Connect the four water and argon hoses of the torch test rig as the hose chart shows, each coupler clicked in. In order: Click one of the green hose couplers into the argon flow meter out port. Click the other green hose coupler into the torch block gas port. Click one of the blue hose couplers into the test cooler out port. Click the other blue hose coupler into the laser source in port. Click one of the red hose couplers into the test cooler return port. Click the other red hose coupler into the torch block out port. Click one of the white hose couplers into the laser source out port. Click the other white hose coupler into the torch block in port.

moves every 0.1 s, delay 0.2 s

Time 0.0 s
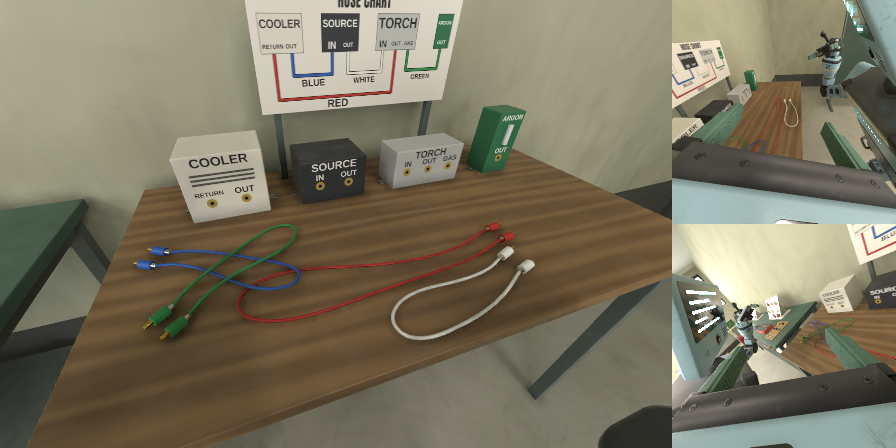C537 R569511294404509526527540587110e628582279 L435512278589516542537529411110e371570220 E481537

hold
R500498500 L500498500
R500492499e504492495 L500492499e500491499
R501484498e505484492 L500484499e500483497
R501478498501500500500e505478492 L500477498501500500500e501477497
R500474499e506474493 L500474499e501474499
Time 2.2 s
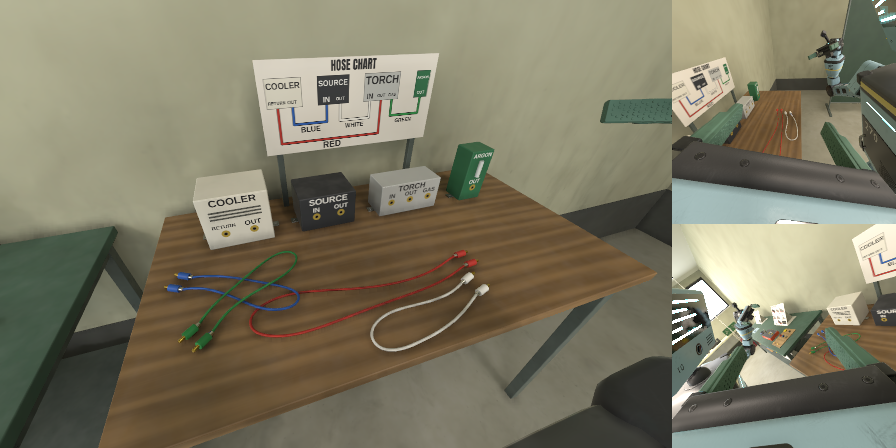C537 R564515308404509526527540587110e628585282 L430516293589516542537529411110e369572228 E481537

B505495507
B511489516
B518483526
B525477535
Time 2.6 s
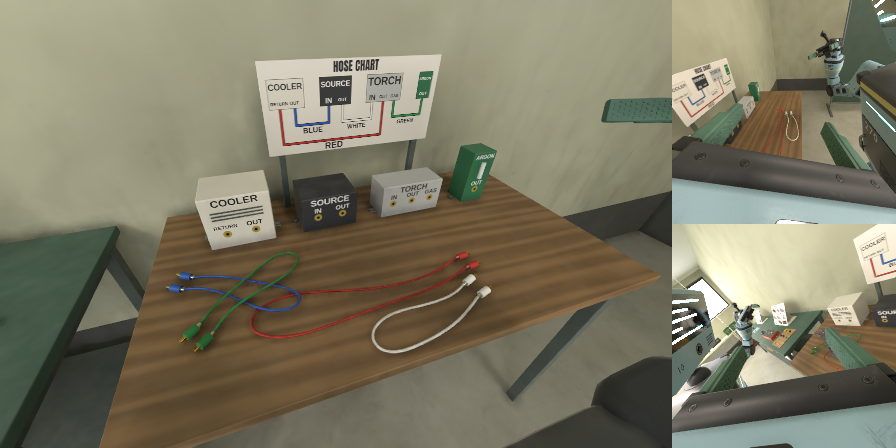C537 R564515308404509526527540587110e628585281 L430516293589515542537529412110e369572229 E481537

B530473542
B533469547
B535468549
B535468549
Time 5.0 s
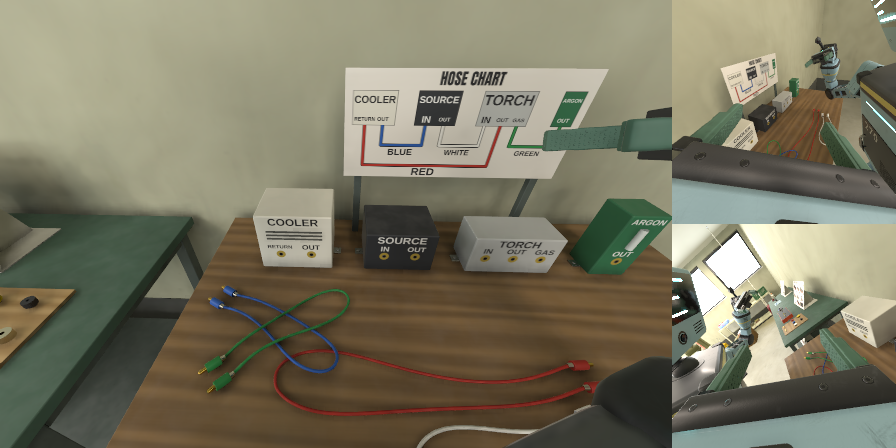C537 R552526310402514516520536591096e625589283 L430516293589516542537529412110e369572228 E481537

R461536507504490494494
R462535507504490495500e484510510
R462535507504489495494e480510513
R462536507505489495500e479509514
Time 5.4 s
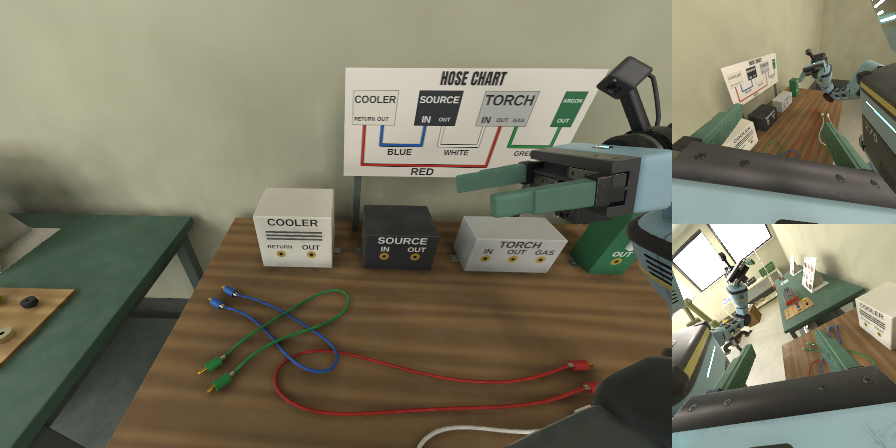C537 R535541313403522501507530595084e621593285 L430516293589516542537529412110e369572228 E481537

R462536507505489495494e478508515
R462535508505489495500e474509515
R462535508505489495494e471509515
R462535508505489495500e470509514
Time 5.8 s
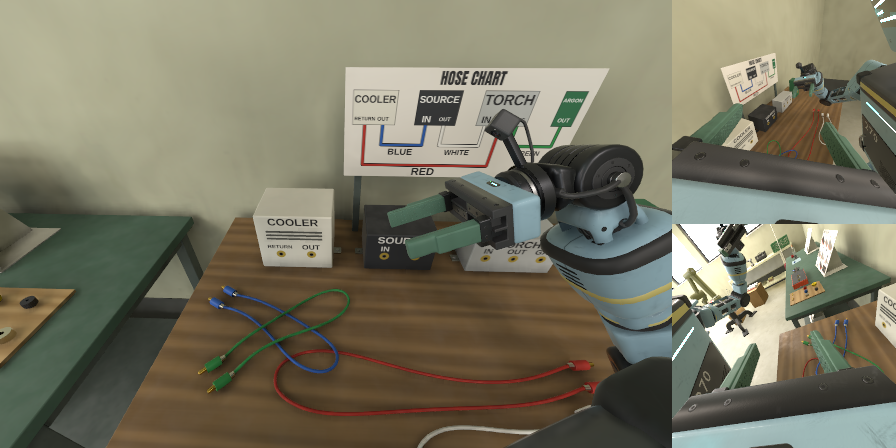C537 R518557315406530485492523597072e611598291 L430516292589516542537529411110e369572228 E481537

R463536508505489495494e469509514
R463535508506489496500
R462536507506489496494
R462535507506489496500
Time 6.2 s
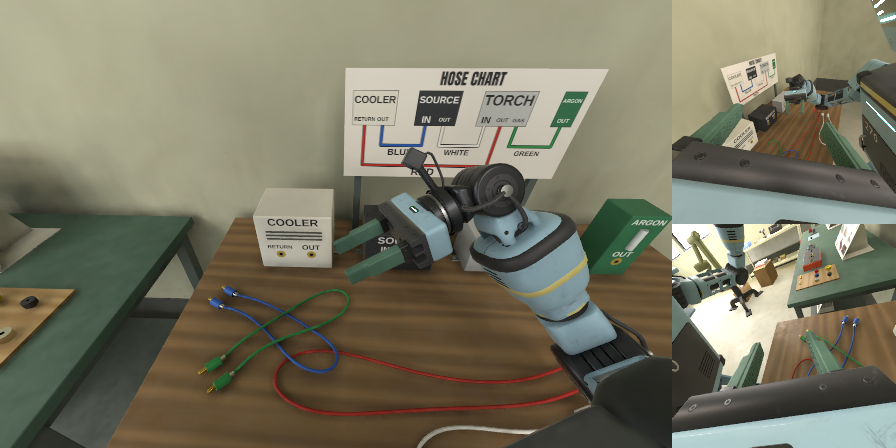C537 R501573318412538472477517596060e598602297 L430516292589516542537529411110e369572228 E481537

R462535508506489496494
R462535508506489496500
R462535508506489497494
R463535508506489497500
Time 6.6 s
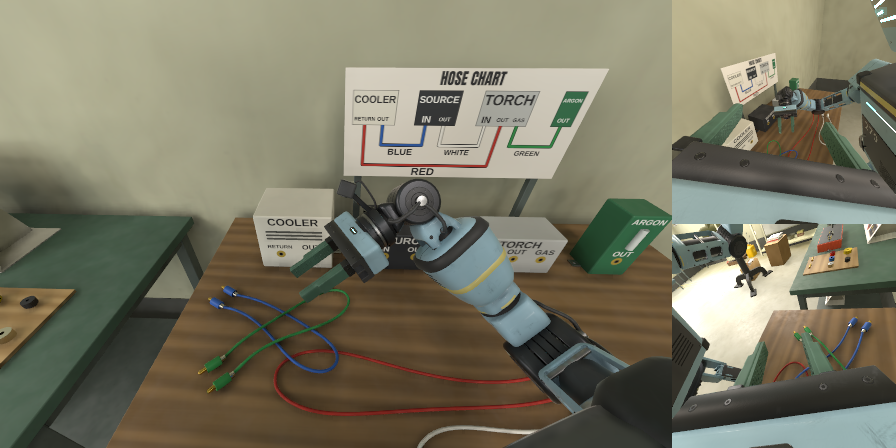C537 R485589321420545461461510591048e583603302 L430516292589516542537529412110e369572228 E481537

R463535508506489497494
R463535509506489498500
R463535508506489498496
R466534505506490498500
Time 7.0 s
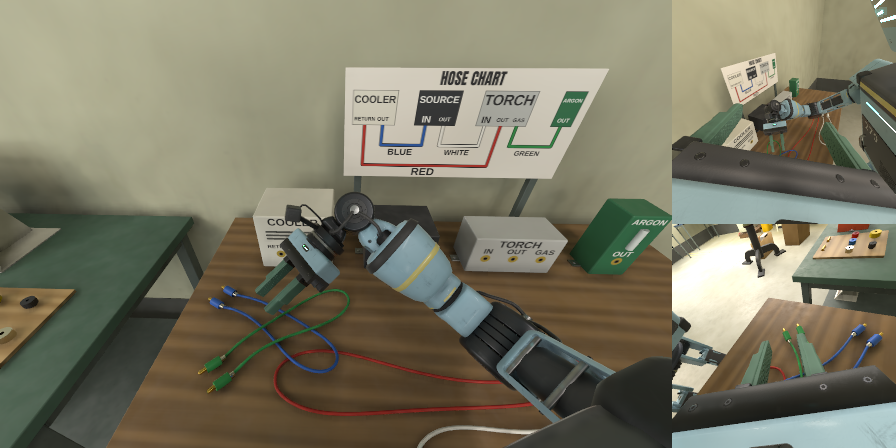C537 R468604324430552451445504583036e566602306 L430516292589516542537529412110e369572228 E481537

R471533502505492498500
R482527500
R491519497
R497510498
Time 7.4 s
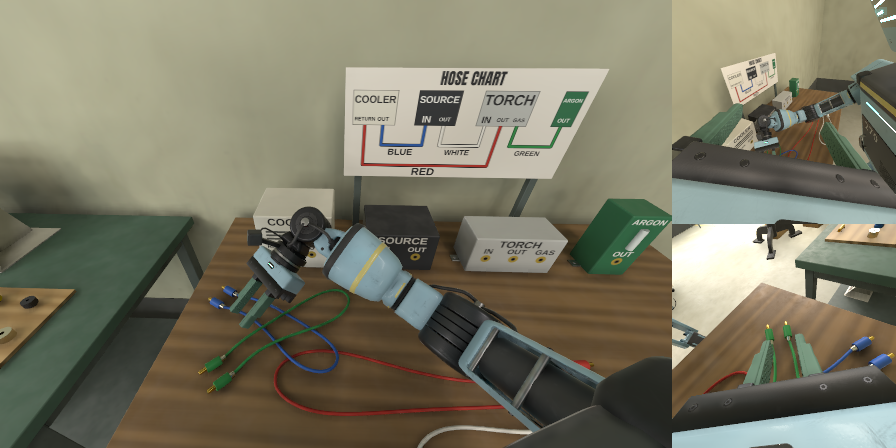C537 R455619325439558445433500575032e549597308 L430516292589516542537529412110e369572228 E481537

hold
hold
R495504496
R491509491
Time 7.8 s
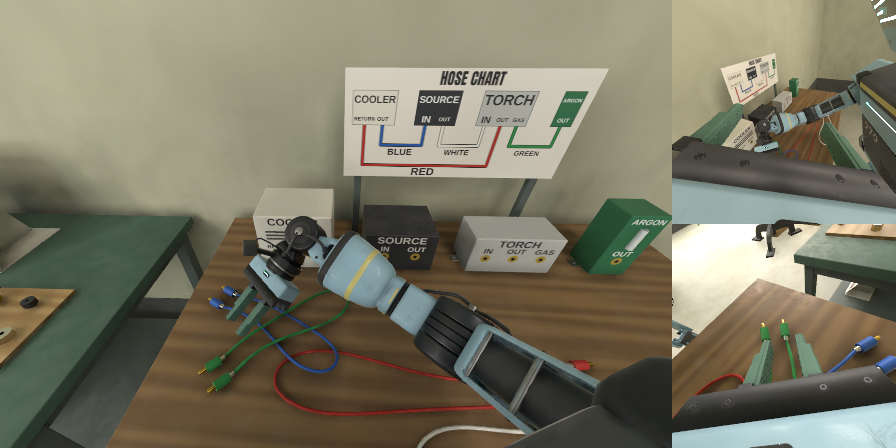C537 R454623325439558446434500575032e547598307 L430516292589515542537529412110e369572228 E481537

R486514486
R483516484
R483517484
R485517486e489508489
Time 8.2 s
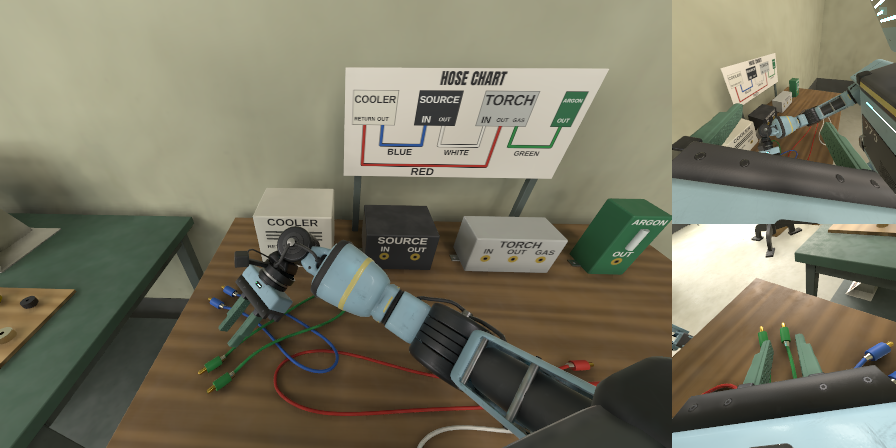C537 R449627320439558446434500575032e545600305 L430516292589515542537529411110e369572228 E481537

R488515490500500501500
R492514493
R495513495
R496511497
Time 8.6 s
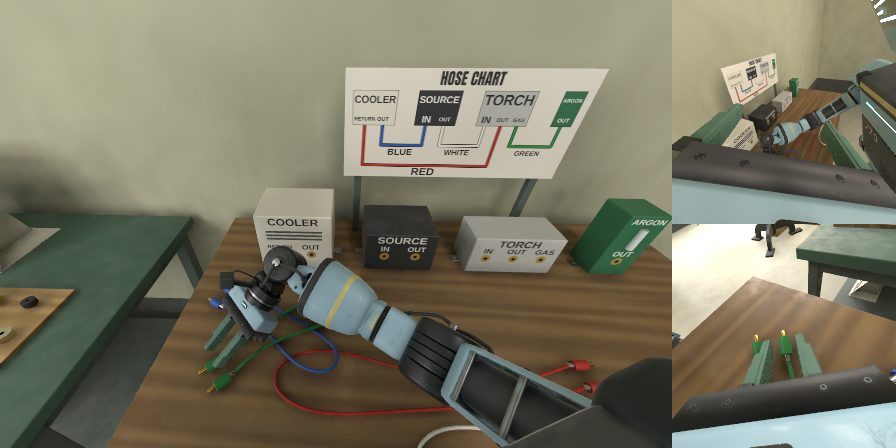C537 R443634315439557446434500575032e540603301 L430516292589515542537529412110e369572228 E481537

R498507499
hold
hold
R500500500500500500468
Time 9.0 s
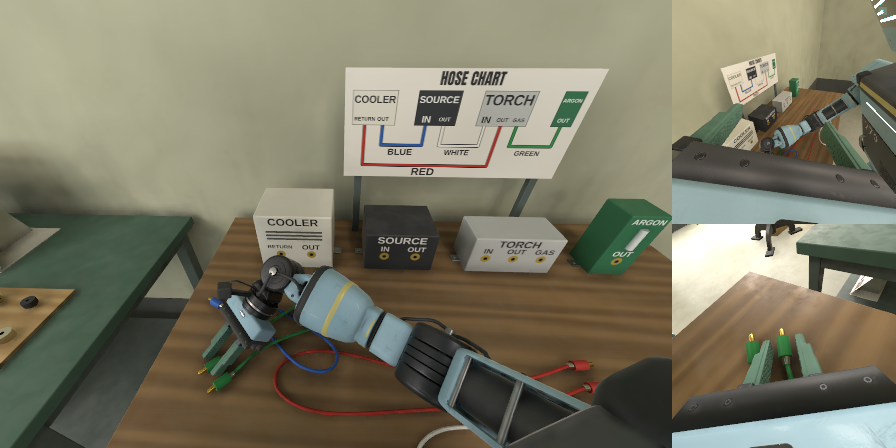C537 R442638314438557446434500575032e539604299 L430516292589515542537529412110e369572228 E481537

hold
hold
hold
hold
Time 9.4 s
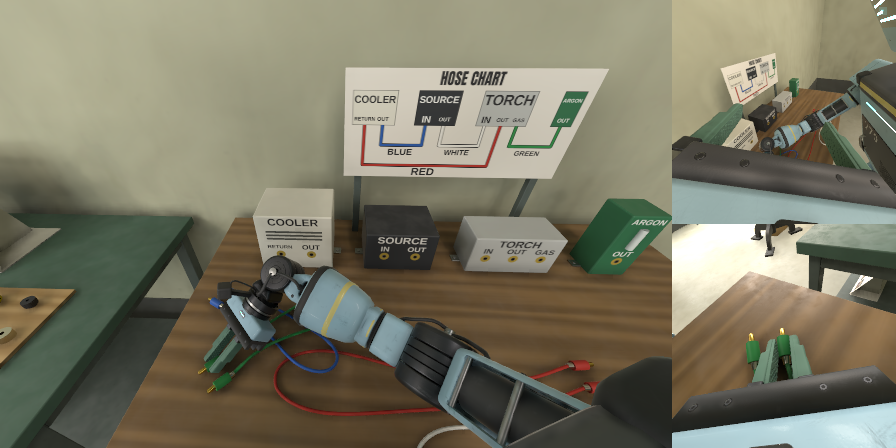C537 R442638314438557446434499575017e539604299 L430516292589515542537529412110e369572228 E481537

hold
R500490500
R500479500
R502466500500501500500
R506457501499502500500
R517456506499507500500
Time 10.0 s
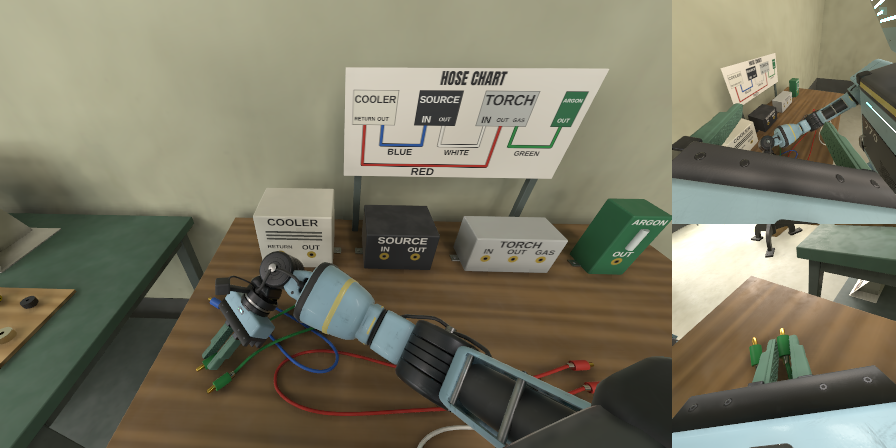C537 R442634314438558446434499575016e539603300 L430516292589515542537529412110e369572228 E481537

R528460510500512500500e534505505
R537471513500515501500e542511500
R541480515499517501500
R543485517499519501500
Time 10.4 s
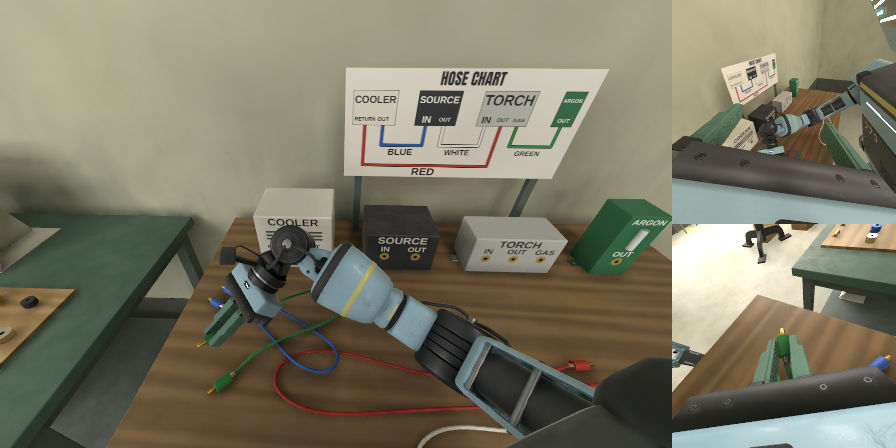C537 R449616316433558453442500582016e549603304 L430516293589515542537529411110e369572228 E481537

R543485517499519501500
R543486517499518500500
R543486517500518500500
R545486517500519501500e541502487
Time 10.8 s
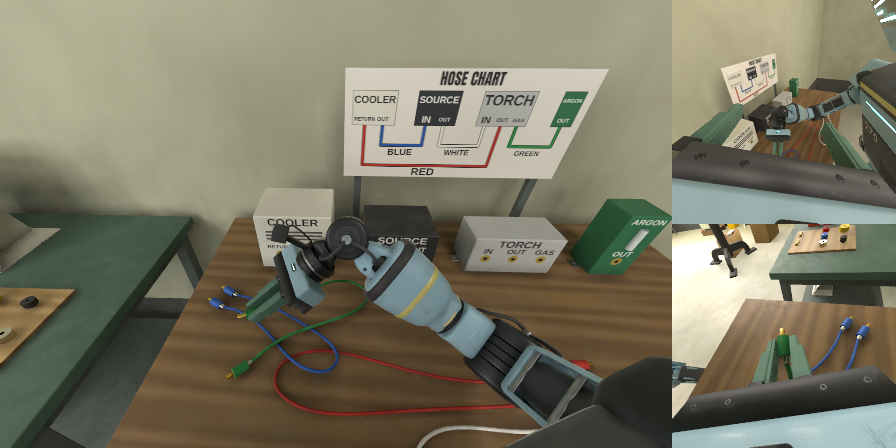C537 R467608323422556473467500594016e570607302 L430516293589515542537529412110e369572228 E481537

R546487516499519501500e541502484
R549489515500519500500e542498483
R551490515500518500500
R552492514500518501500
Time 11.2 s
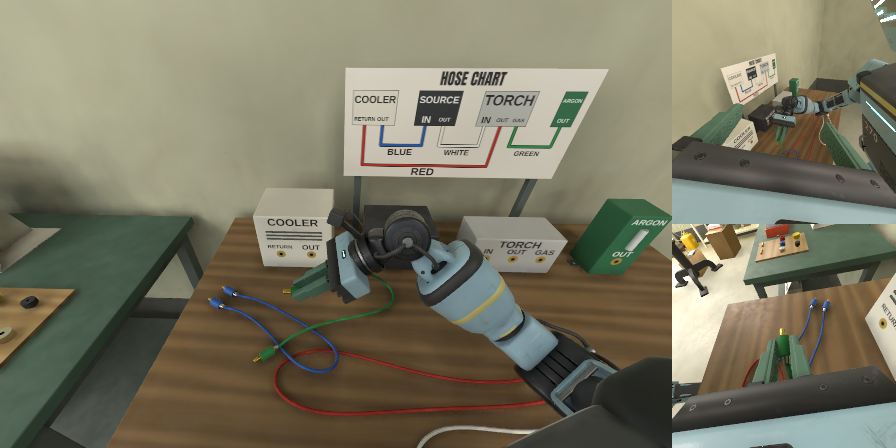C537 R486602331417556496495500600016e588608296 L430516293589515542537529412110e369572228 E481537

R552494514500517501500
R553495513500517500500
R554496511500516500500
R555498510500516500500e536490467
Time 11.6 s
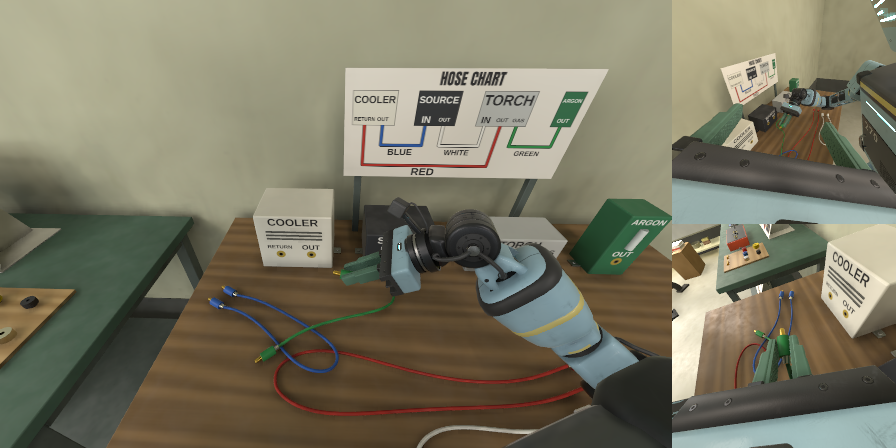C537 R509598337419555519522500597016e608605287 L430516293589515542537529412110e369572228 E481537

R555499510500515501500e530492464
R555500509500514500500e525493463
R555501508500514500500e519496463
R555504507500514500500e513502463
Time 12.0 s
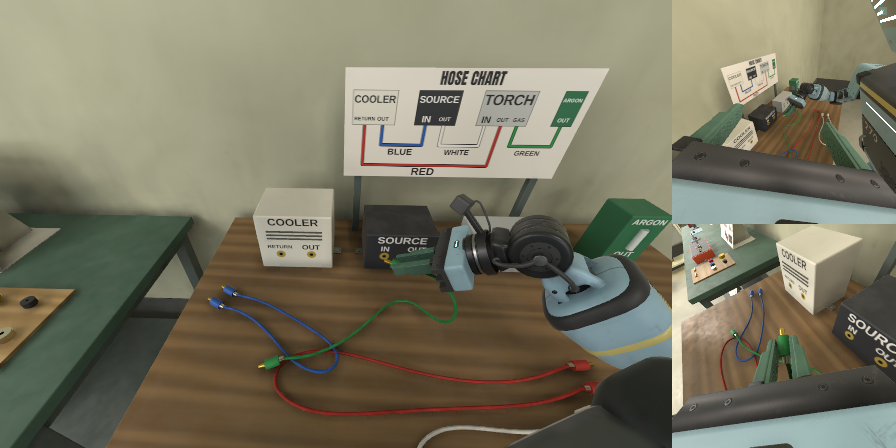C537 R533597342425555538545500589016e624600273 L430516292589515542537529411110e369572228 E481537

R556504506500513500500e507506464
R556504506500513500500
R556506505500513500500
R557507505500513500500
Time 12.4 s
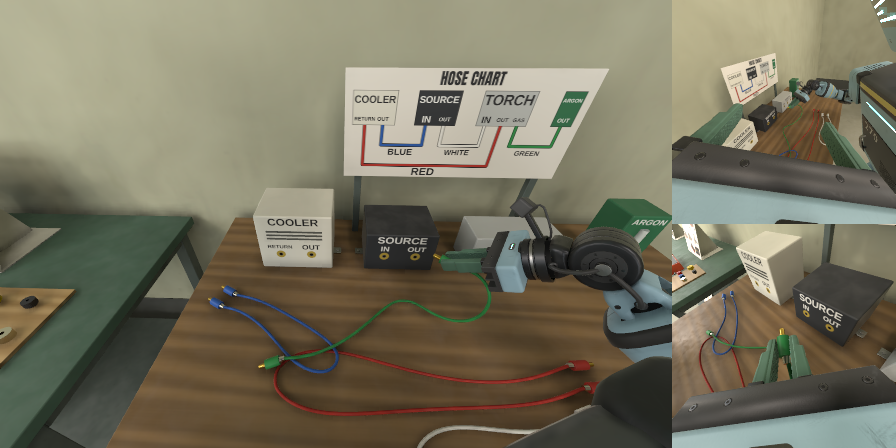C537 R558597345434554552562500578016e630600257 L430516292589515542537529411110e369572228 E481537

R556506505500512500500
R557507505500512500500
R557507505500512501500
R557506505500513501500
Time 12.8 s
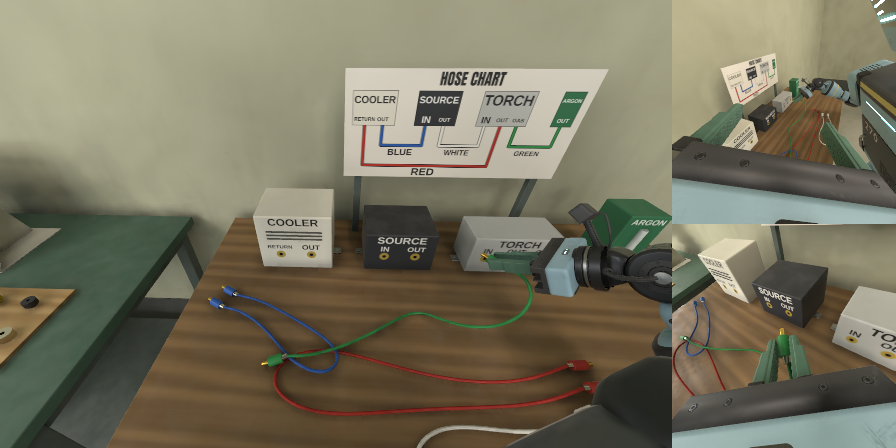C537 R582599347445554564576500566016e629603245 L430516293589515542537529412110e369572228 E481537

R557505505500513500500
R556505504500512500500
R556505504500512500500
R557505504500513500500
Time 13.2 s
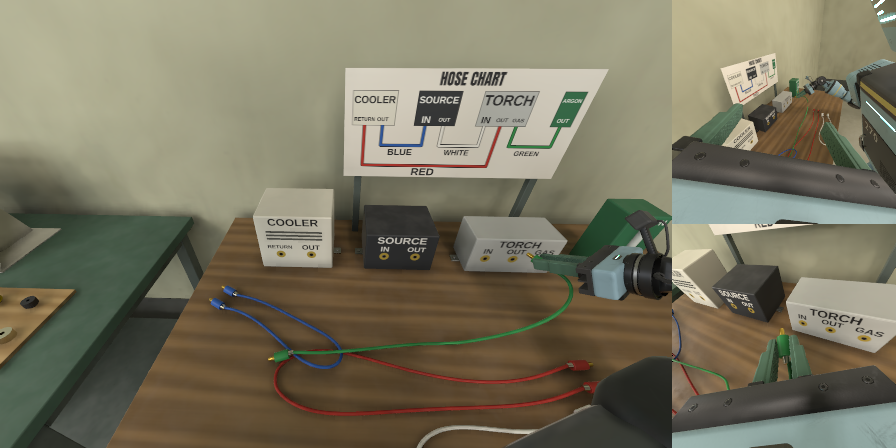C537 R607602349457554573586500550016e628604239 L430516293589515542537529412110e369572228 E481537

R557505504500513500500
R556505504500512500500
R556505504500512500500
R557505503500513499500
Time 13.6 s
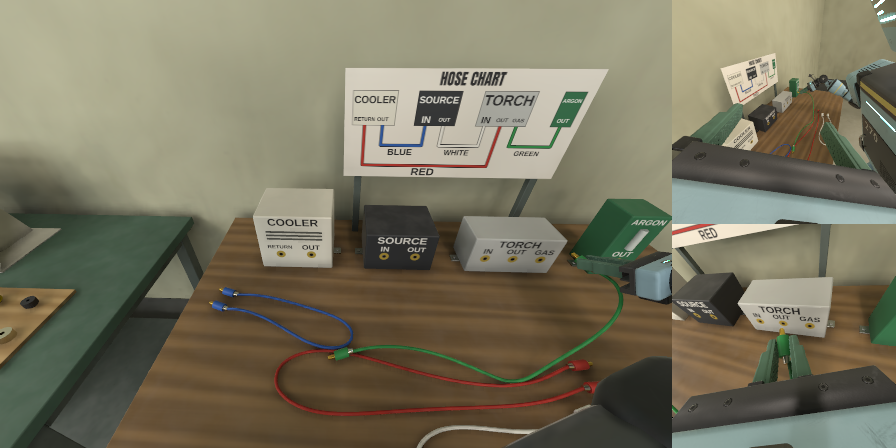C537 R632604350471553580594501534016e629603238 L430516293589515542537529412110e369572228 E481537

R557505503500513500500
R557505504500512500500e504495512
R556507505500512500500
R550516510498511500500
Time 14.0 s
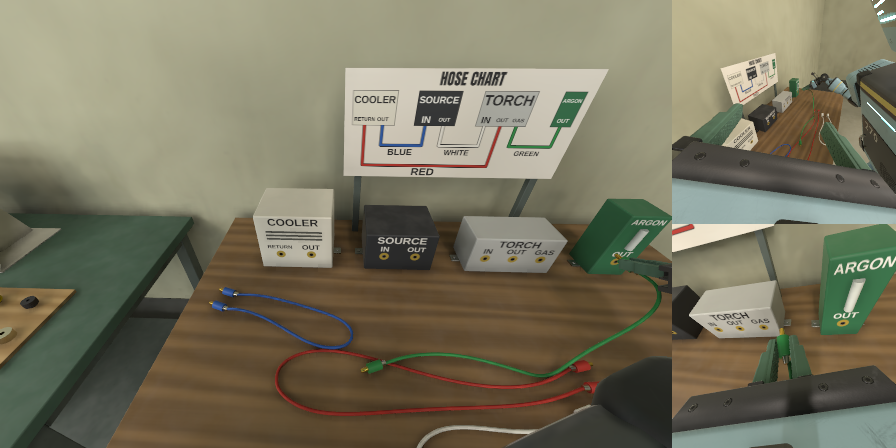C537 R656606352486553583599501516016e631601240 L430516293589515542537529412110e369572228 E481537

R540525516496510499500
R524534521495506499500
R510537523494503500500
R502531519494501500500
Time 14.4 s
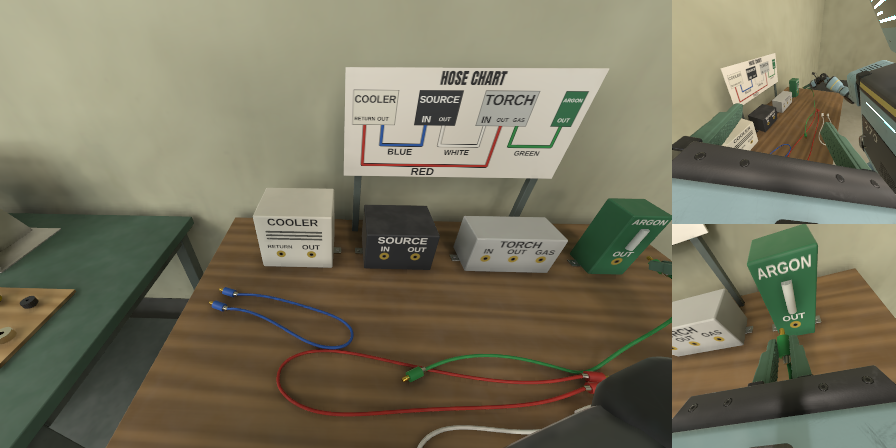C537 R678613355500556583600501500016e634596249 L430516292589515542537529412110e369572228 E481537

R499521513496500499500
R499510506
R499502502499500500500
hold
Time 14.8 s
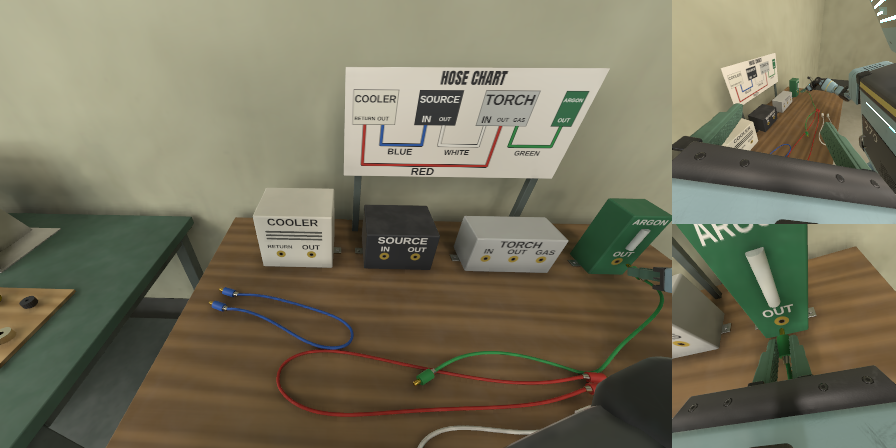C537 R681626363502562579600500498016e634594258 L430516292589516542537529411110e369572228 E481537

hold
R500501500
hold
hold
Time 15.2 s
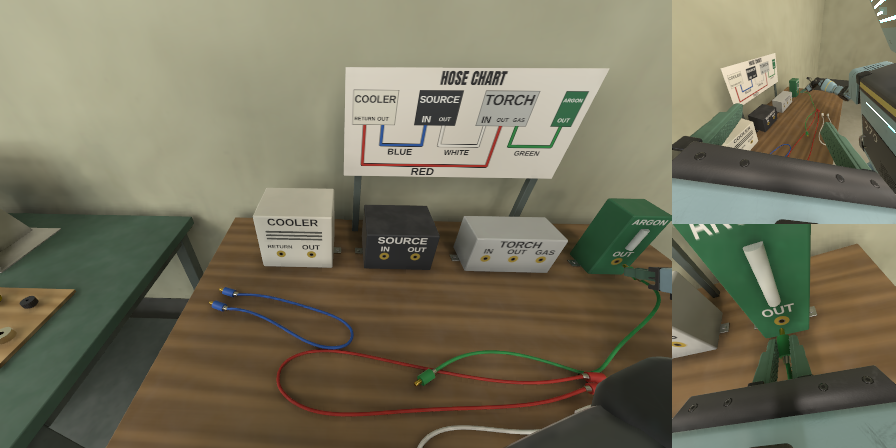C537 R681626364502563578600500498016e634593259 L430516292589515542537529412110e369572228 E481537

hold
hold
hold
R501503505
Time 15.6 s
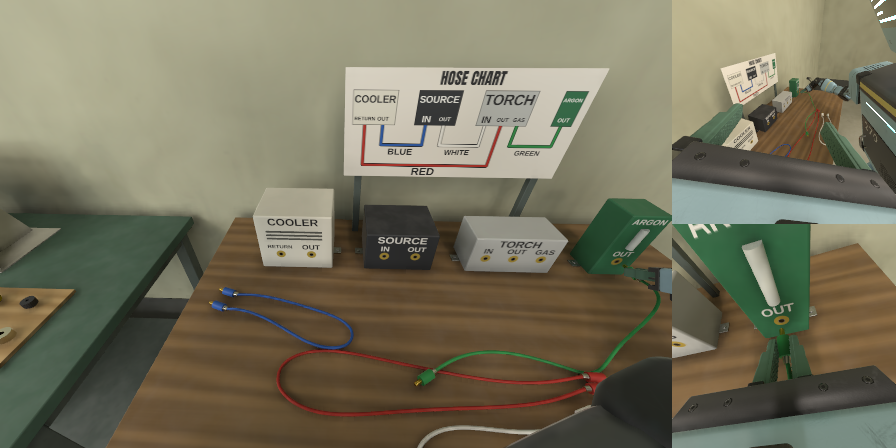C537 R681627364502563578600500498016e634593259 L430516292589515542537529412110e369572228 E481537

R501505510
R501504511499500500500
R501502510
R501500510
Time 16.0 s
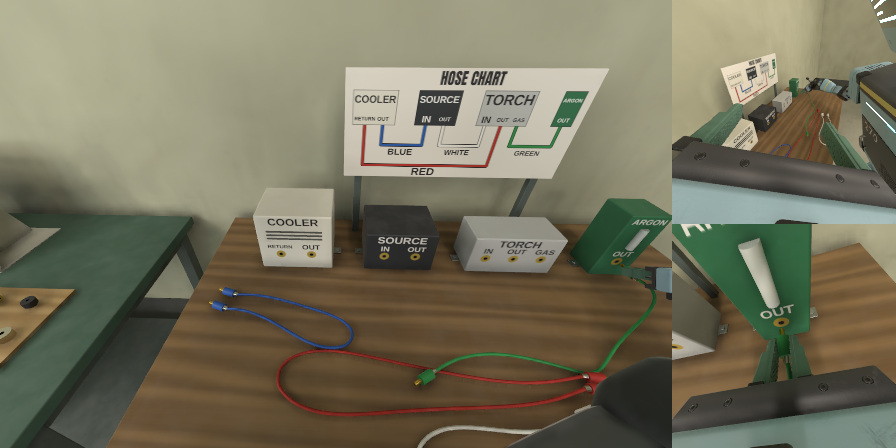C537 R681628366502562578600500498016e633593262 L430516292589515542537529412110e369572228 E481537

R501500509
R500500510
R501500512
R501500512
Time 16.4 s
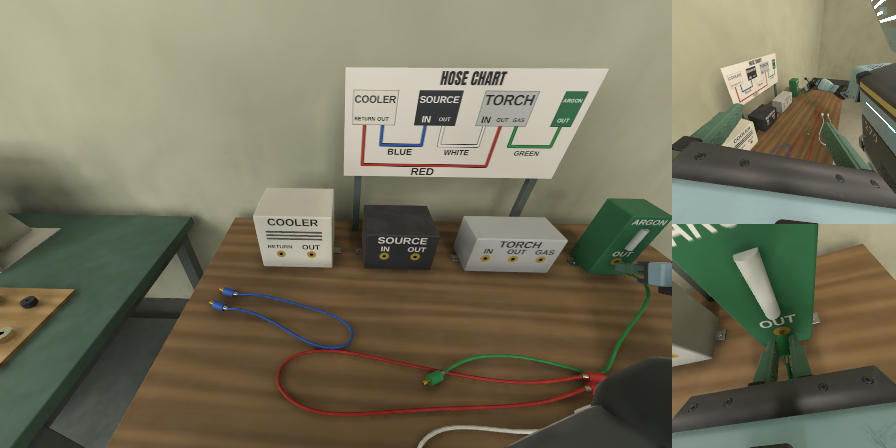C537 R681628370501563577600500498016e633590267 L430516292589515542537529412110e369572228 E481537

R501500514
R501500513
R501500509
R501500506
